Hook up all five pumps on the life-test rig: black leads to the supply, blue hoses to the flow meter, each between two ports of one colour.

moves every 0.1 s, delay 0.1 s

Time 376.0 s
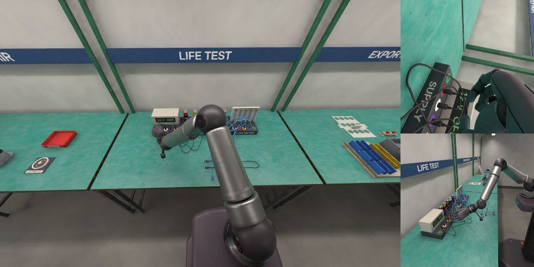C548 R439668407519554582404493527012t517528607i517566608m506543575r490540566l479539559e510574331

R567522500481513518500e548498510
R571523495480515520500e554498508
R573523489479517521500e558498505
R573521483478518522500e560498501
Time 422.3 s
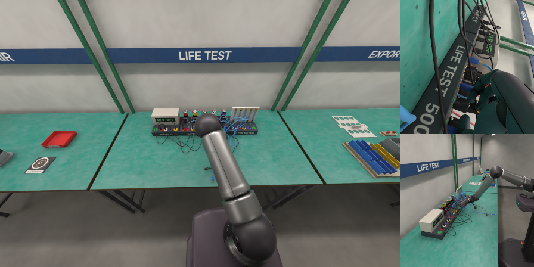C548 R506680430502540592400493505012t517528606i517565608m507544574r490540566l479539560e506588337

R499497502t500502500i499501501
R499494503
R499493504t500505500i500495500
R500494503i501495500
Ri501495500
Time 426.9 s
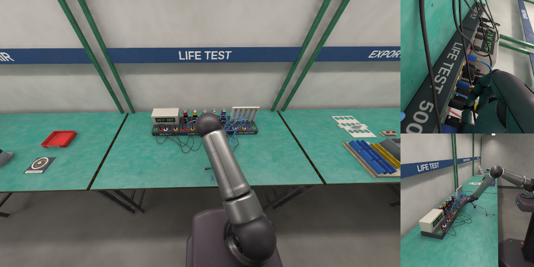C548 R505678432503540592400493506000t518535606i518559607m506542571r490541562l479539556e507586336

Rt499492502r500500502
R500499500i499506501m500501502r500500501
R500496492
R500492483i499505502
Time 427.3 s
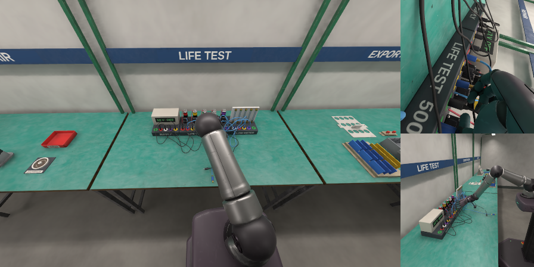C548 R506678431503540592400494506009t518529606i518564607m506542573r490540566l479539559e507586336

R499485470t499500500i499503502m500501501
R501480461t500501499i500501500
R502475457t500506497i501494497m500500499r500500498l500500499
R502473456t501503499i501496498m500500499r500500499l500499500
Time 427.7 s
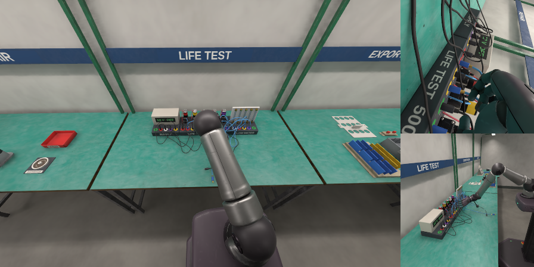C548 R505674423503539592400493506014t517527607i517568609m506543574r490540566l479539559e505580332

R502471458t501507498i501492497m500500497r500500498l500500498
R502472463t501510496i501491496m500500497r500500497l501500497
R502479475t500497501i500502501m500500502r500500501l500500501
Ri499505503m500500502l500500502
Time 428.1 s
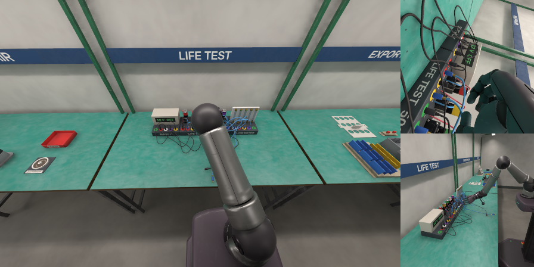C548 R505664409503539592400493506003t518534604i518560605m506543571r490540564l479539558e505568324

Rr500500502l500500502
Rm500500501r500500501l500500501
hold
hold
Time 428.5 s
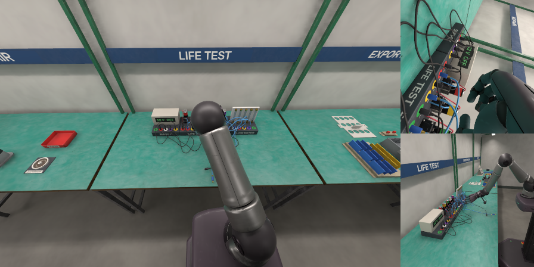C548 R505662406503539592400493506011t518528606i518565608m506543574r490540566l479539560e505565322

R502501497499501502500e497502501
R505504495496503504500
R509509490491505507500
R513514485485508511500
R517518479479511516500
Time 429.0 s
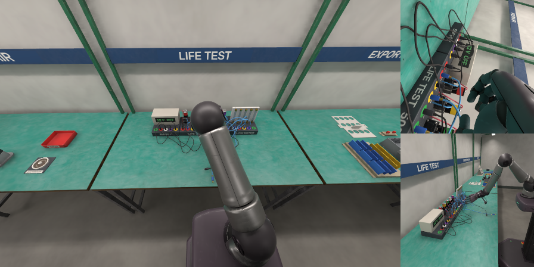C548 R507663404504544590401490509011t518528606i518565608m506543574r490540566l478539560e505565322

R519522472475515520500e515495503
R521524466471518524500e517494503
R520525461468521526500e519494502
R519524457466524528500e523492501
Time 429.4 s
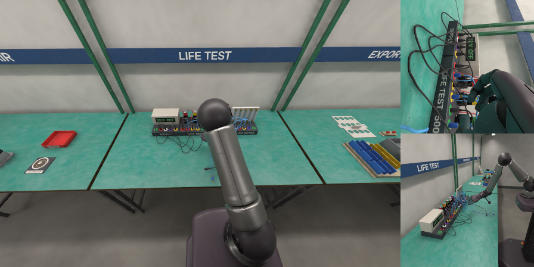C548 R512672395504568573408473530011t518528606i518565608m506543574r490540566l478539560e510563323

R516522454465526530500e524492501
R514519452465527530500e525492500
R511517451466528530500e525492500
R508513453468528529500e524492499
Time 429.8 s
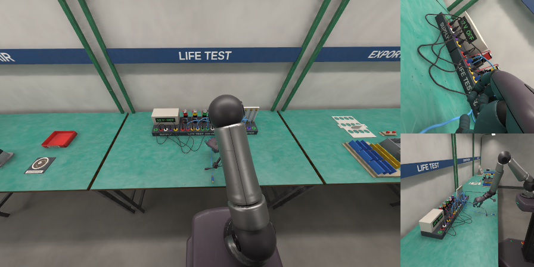C548 R518681378493591540435465568011t518528606i518565608m506543574r490540566l478539560e518560323

R505510455470527527500e522492498
R503507459472526524500e520493497
R502504464475523521500e517493496
R501502470479520517500
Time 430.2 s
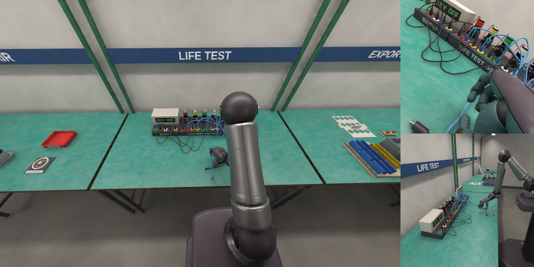C548 R518685361469594512473479594011t518528606i518565608m506543574r490540566l478539560e526558323

R501501477484516513500
R500501483489511509500
R500500490493507506500
hold
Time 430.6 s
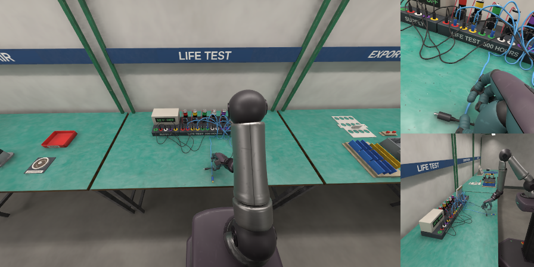C548 R518686352454589500495497600011t518528606i518565608m506543574r490540566l478539560e530556322

hold
hold
R489507498500495500500
R479515498501492500500
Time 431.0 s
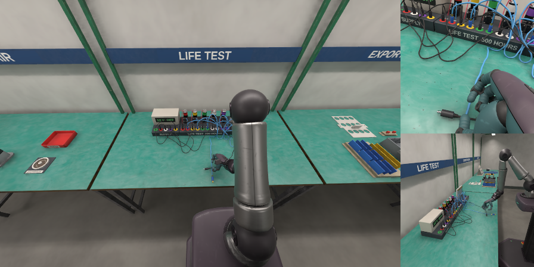C548 R518686351451587499499500600011t518528606i518565608m506543574r490540566l478539560e531556322

R478524497501492500500
R486529498
R494527498500498500500
R498522499
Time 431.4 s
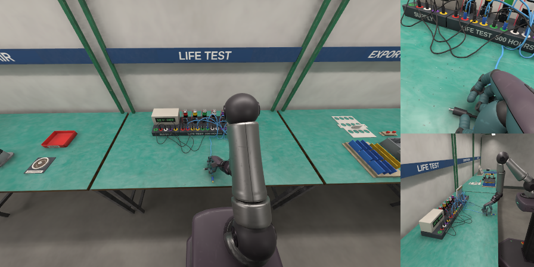C548 R511693350452588496491500600011t518528606i518565608m506543574r490540566l478539560e528563328

R500513499
hold
Rt499505501i500496501
hold
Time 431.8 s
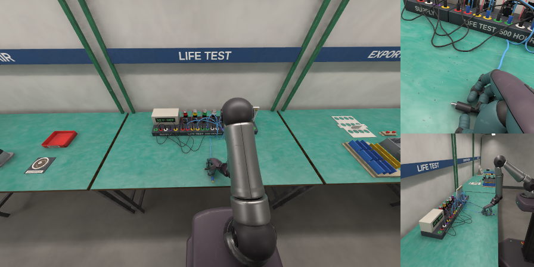C548 R510698351452587496490499599011t518528606i518565607m506543574r490540566l478539560e528568332

hold
Ri500495500
Ri501495500
Ri501495500
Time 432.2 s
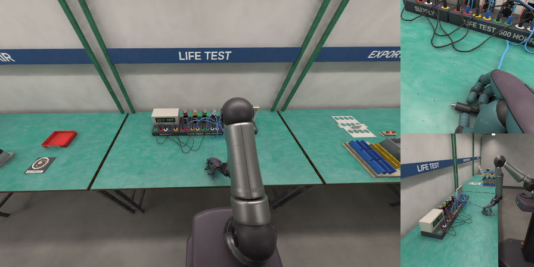C548 R511697351452587496490499599008t519530607i518563608m506543574r490540566l478539560e528568332

Rt499499500i501495500
Ri500495500
Ri500495500
Ri500495500
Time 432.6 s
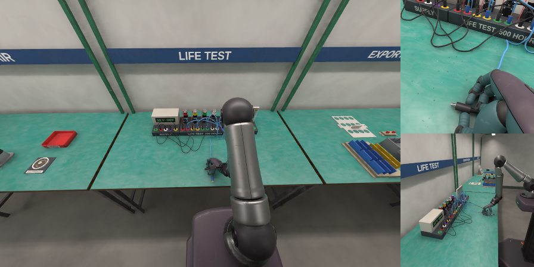C548 R511698351452587496490499599007t519530606i519559608m506543574r490540566l478539560e528568332

Ri500495500
Ri500495500
Ri500495500
Rt499505498i501496498m500500499r500500499l500500499
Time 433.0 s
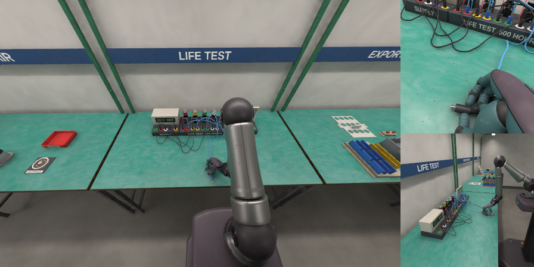C548 R511698351452587496490499599006t519529606i519556608m506543574r490540566l478539560e528568332

Rt500511496i502491495m500500497r500500497l501500497
Rt500516493i503487492
Rm500500497r500500497l501501497
Rm500500497r500500497l501501497
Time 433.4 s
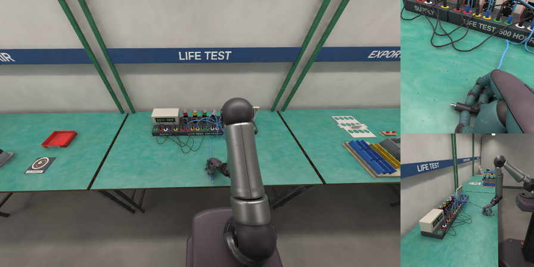C548 R511698351452587496490499599002t520533606i519555607m506543572r490540563l479539557e528568332

Rm500500497
Rm500500497r500500497l500500498
Rt500513493m500500497r500500497l500500498
hold
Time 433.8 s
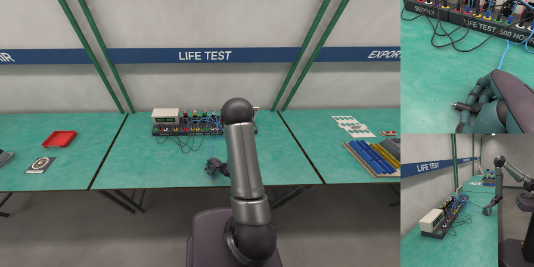C548 R510698351452587496490499599001t519534606i519555607m507543568r491540560l479540554e528568332

R501502498m500500497r500501498l500501498
R501497498
R501489498e497489492
R500477498i503486492m500501498r499501499l500501499
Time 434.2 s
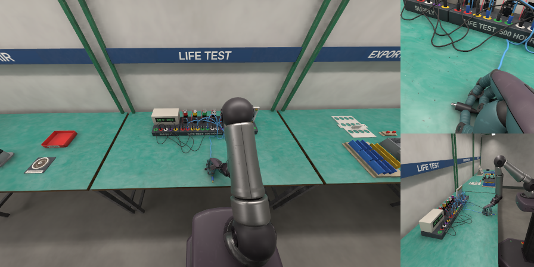C548 R511697350452588495490500599001t519534606i519555607m507543565r491541558l479541552e528568331

R500466498t499509496i502489495
R501456499t499505497i501493497r499501499l500501499
R501453499m500501499r500501499
R501465499
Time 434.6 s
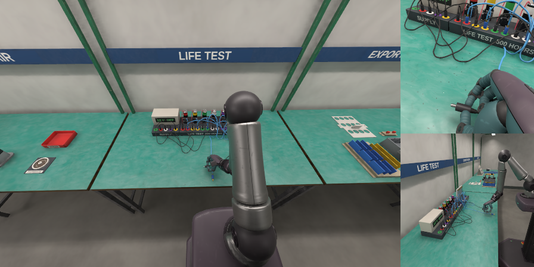C548 R510686350452587495490500599002t518534607i518556608m507544563r490541557l478542551e528558323

R501482499r500502499
hold
hold
hold
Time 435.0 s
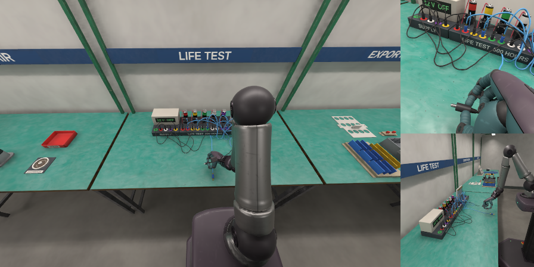C548 R511679350452588495490500599002t518534606i518556608m507545562r490543556l478542551e530550314

hold
hold
hold
R491491505500492499500
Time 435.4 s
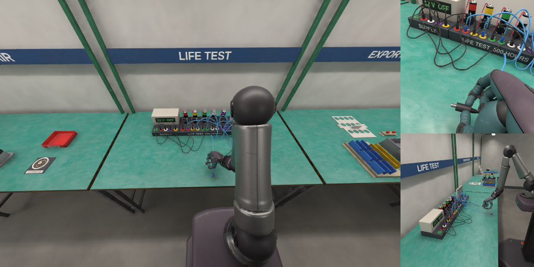C548 R511679350452587495490500599002t518534606i518556608m507545562r490543556l478542551e530550314

R481483512500484498500
R471477518501478497500
R466478520502477495500
R460481521503477494500
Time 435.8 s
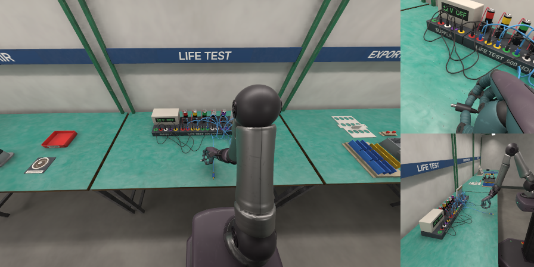C548 R504674354455589487472500596002t518534606i518556609m507545562r490543556l478542551e530547310

R457483522504478493500
R453486523505479492500e479501497
R451488524506479491500
R450491524508480491500t500505497i502491494
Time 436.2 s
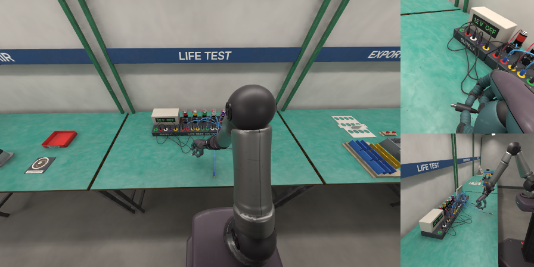C548 R489669362468593481447500585002t518534606i518556609m507545562r490543556l478542551e526545307

R450492525509480491500t500507497i502490494
R450494525510481491500t500505497i502491494
R451496525511482491500t500507496i502490494
R452497524513483491500t500508495i502489493
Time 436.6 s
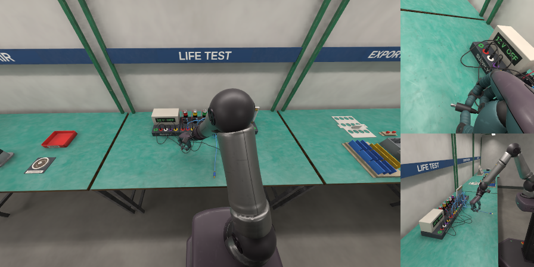C548 R472667372484597484428499570002t519534607i519556608m507545562r490543556l478542551e516548309

R453498525514483491500t501510495i503488493
R454499524515483491500t501511494i502486491
R456500525515484492500t501513493i500485490
R458501524516484493500i503486491
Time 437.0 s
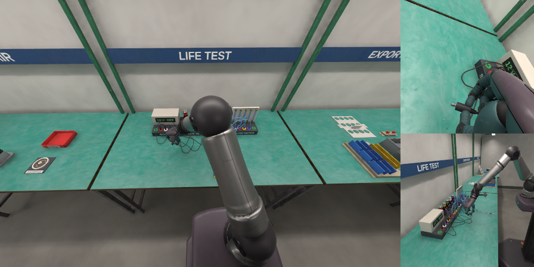C548 R456667382497600498415498553002t519534607i519555608m507545562r490543556l478542551e506553311

R461501524517485493500
R463502524518485494500
R464502524519486495500
R466503523519486496500
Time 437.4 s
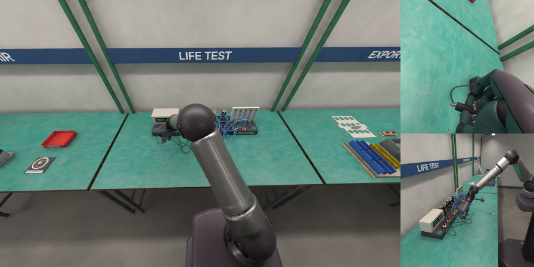C548 R442667392504598518407497535002t519534607i519555608m507545562r490543556l478542551e497560312

R468503523520487496500e494520515
R470504524521490496500
R471505526522494497500
R472506526523498497500
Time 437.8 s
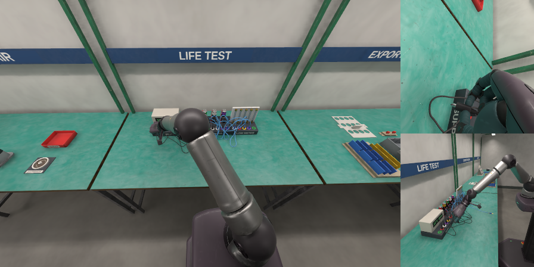C548 R431669401505591542402496521002t519534607i519555608m507545562r490543556l478542551e494567317

R474507525523500497500
R478506525524501497500
R481505526524501498500
R484503527524501498500
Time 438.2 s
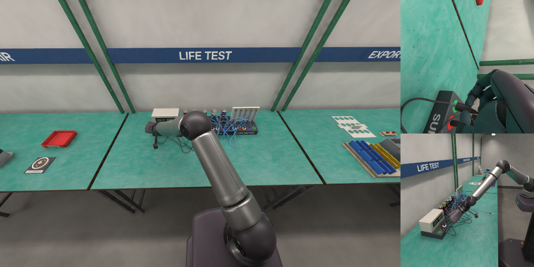C548 R422671411509575565402496519002t519534607i519555608m507545562r490543556l478542551e496576326

R486503526524501499500
R488505524525501498500e494543514
R490507524524500498500
R493507524518500498500
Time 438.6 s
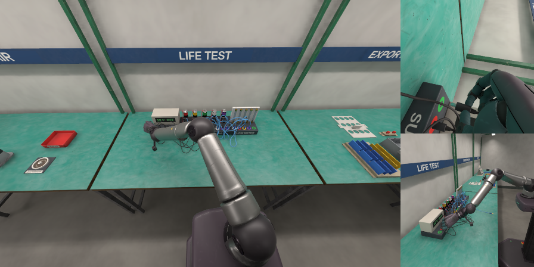C548 R417672422512553584402493519002t519534607i519555608m507545562r490543556l478542551e500591335

R495507523511500499500
R498504516t501511494i502488492
R500502508t501507497i502491495
Rt501505498i501493496
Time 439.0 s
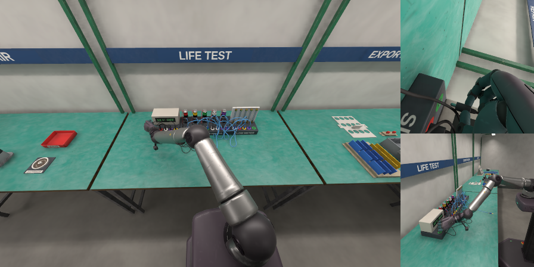C548 R416674429513542590402493518002t519534607i520555608m507545562r490543556l478542551e497602336

hold
Rt498507496i499492496
Rt498507496
hold
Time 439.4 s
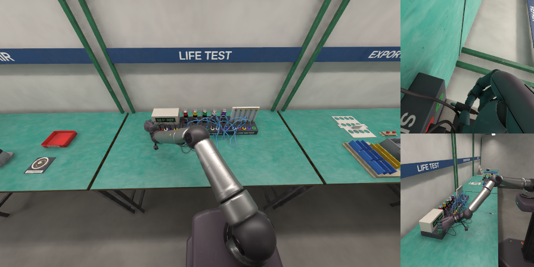C548 R416674430513542590402492518002t519533607i519555608m507545562r490543556l478542551e497603337

hold
hold
R501504500499500500500
R502509501498500500500
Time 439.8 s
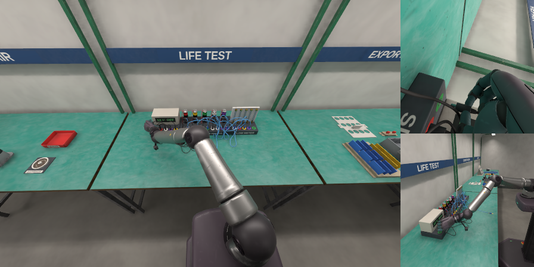C548 R416674430513542590402492518002t518533607i518556609m507545562r490543556l478542551e497603337

R502511501497500500500
R501509501
R501505500
R501504499499500501500
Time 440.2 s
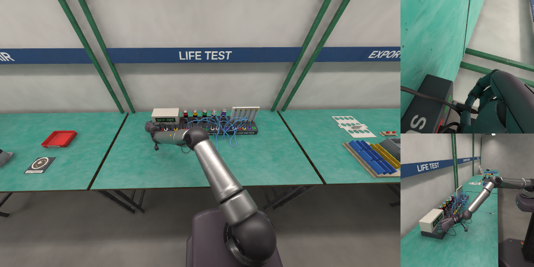C548 R416678430513545589402493518002t518533607i518556609m507545562r490543556l478542551e496605337

R501503499
R501502499
R501502498
Rt501507496i502491495
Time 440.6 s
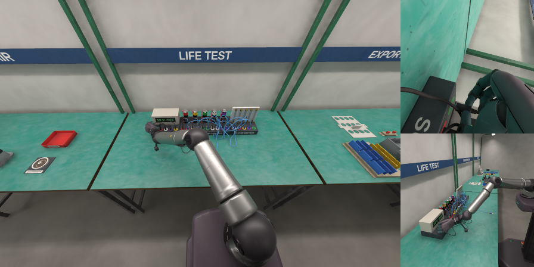C548 R416679430513545588402492518002t518534607i518556609m507545562r490543556l478542551e496606337

R501502499t501509495i502489494
R501502501t501510495i502488494
R501502500t501512494i503487493
R501503499t501513493i502486491
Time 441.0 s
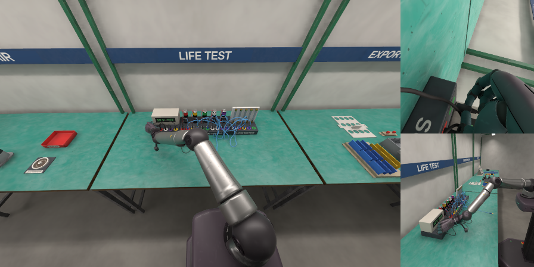C548 R415680431513545588402492518002t518534607i521556609m507545562r490543556l478542551e496607337

Rt502515492i501484490
hold
hold
R502503498t504522486i505479484m500500501r500500501
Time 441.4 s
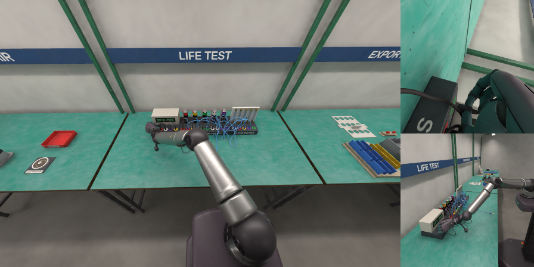C548 R415680431513545588402492518001t516534607i519555609m507545562r490543556l478542551e496607337

R503506498t505527480i507474478
R504508498t505528480
R505510498r500500499
R505510499i507473477m500500499
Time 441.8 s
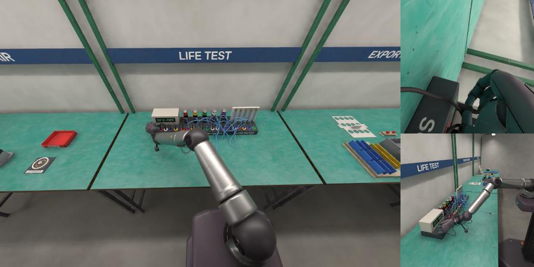C548 R416681431513545588402492518000t516535606i518556609m507545563r490543557l478542551e496608338

R505512500
R508513499
R510514497
R508514494
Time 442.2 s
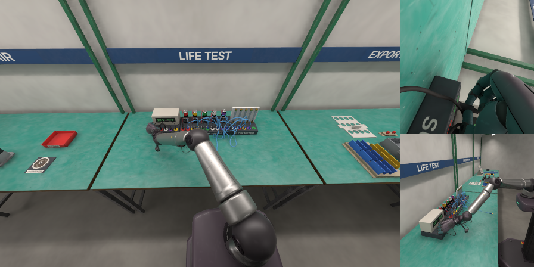C548 R417682431513545589402492518000t515537605i518558609m507545562r490543556l478542551e497608338

R503513492
R499513494
R496514498
R500514501
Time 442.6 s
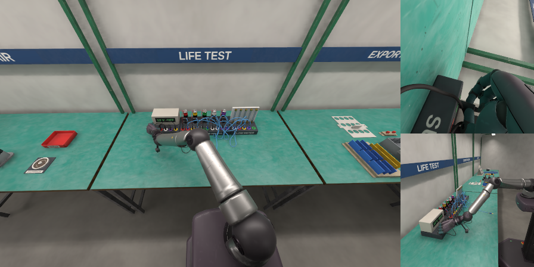C548 R417682430513544589402491519000t515539605i518560609m507545562r490543556l478542551e497608338

R504512503
R509509500
R510508497
R504504496
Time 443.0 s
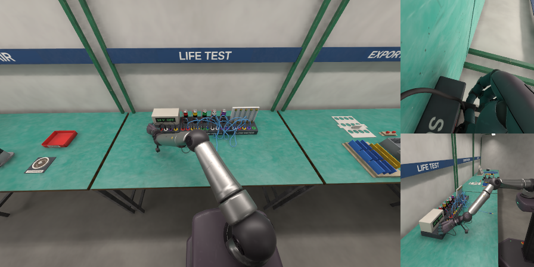C548 R417683431513545588402492518000t514539605i518560609m507545562r490543556l478542551e497610338

R497499496t507521483
R496498496t506515489i506475484m500499503r500499502l500499501
R497498496t504502497i502491494m500498507r500499504l501498505
R499498497t503491501i500505499m500500508r500498508l500499506
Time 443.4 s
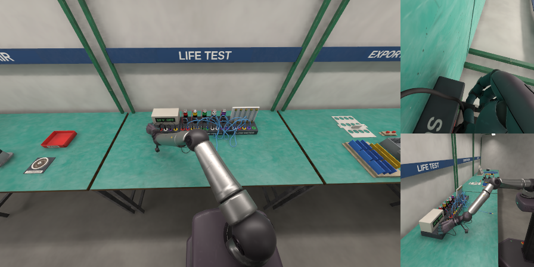C548 R416683430513546588402492518000t515538606i518558609m507544564r490542557l478541551e497608337

R500496498t502490501i499508499m500500509r500499505l501498507
R500491498t502490502i499509499m500499504
R501486500t501493501i499504500m499500504r500500502
R501486500t501497501l500500501
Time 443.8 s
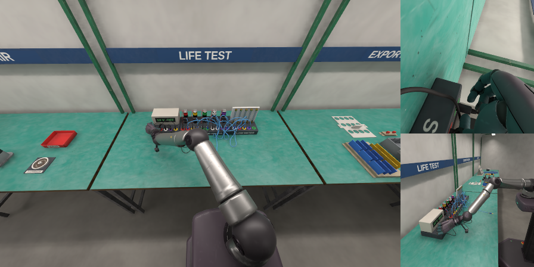C548 R416681430513545588402492518012t518528606i517566607m507543573r490541563l479539559e497608337

R501489500t500501500r500500502
R501494500i500499500r500500502
hold
Rt499501500r500499501
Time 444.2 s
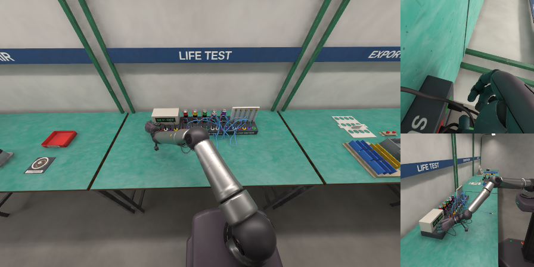C548 R416678430513545588402492518013t518527607i517566608m506544574r490541565l479539559e497605337

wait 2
R501495490
R502491480
R502485468
R503481462
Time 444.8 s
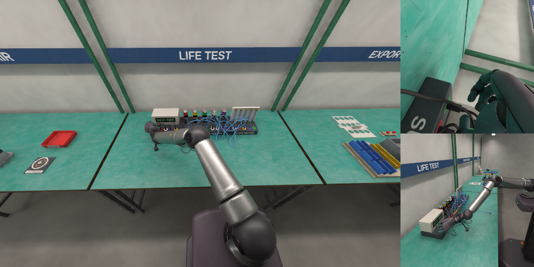C548 R416677427513545588402492518012t517528607i517566608m506544574r490540566l479539559e498602337

R502476457
R502472456
R502470457
R502470462
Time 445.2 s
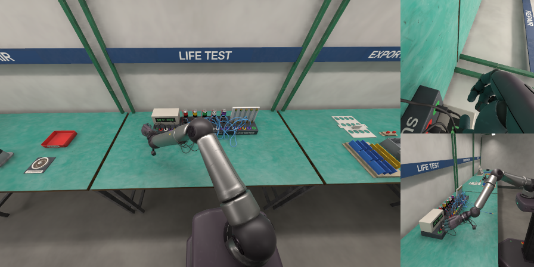C548 R416669414512545588402492518012t517528607i517566608m506544574r490540566l479539559e500590334

R502479474
R501489487
hold
hold
